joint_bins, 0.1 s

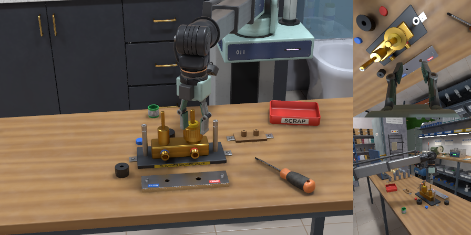R joints 21 99 233 233 0 -99 14, 902 -331 135, 0 0 -100, 58 82 0, 45. Torso joints 503. Base. Camera 2130 -461 798, -89 6 -46, 8 100 -2

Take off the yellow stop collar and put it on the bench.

130 129 121 121 129 127 103 121 128 128 128 128
